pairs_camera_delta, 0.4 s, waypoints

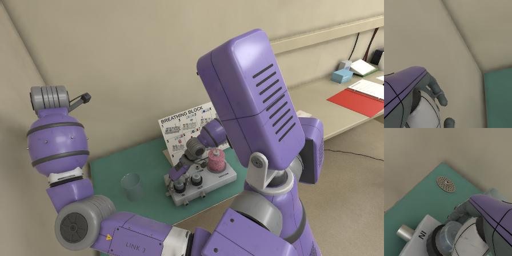R -58 277 1019, 7 78 62, -91 31 -29, 51, tips 15 15 124, 24 82 126, 6 81 125, -10 41 58. L -397 48 680, 7 79 61, 82 31 -48, 12, tips 17 -28 106, 17 -66 108, 6 -43 74, -10 -41 66. Base. Camera 910, -7 -79 -61

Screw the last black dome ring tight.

R: position x=+0 y=+1 z=+0 rotation rx=+3.0 ry=+31.5 rz=+24.2 grip=-15 thumb thumb_x=+1 thumb_y=+13 thumb_z=-1 index index_x=-1 index_y=-8 index_z=+0 middle middle_x=+0 middle_y=-6 middle_z=-1 ring ring_x=+0 ring_y=+1 ring_z=-2 | L: position x=+0 y=-1 z=+0 rotation rx=+0.0 ry=-0.1 rz=+0.1 thumb thumb_x=+0 thumb_y=+1 thumb_z=+0 index index_x=+0 index_y=+1 index_z=+0 middle middle_x=+0 middle_y=+0 middle_z=+0 ring ring_x=+0 ring_y=+0 ring_z=-1 | base forward=+0 left=+0 turn_left=+0.0
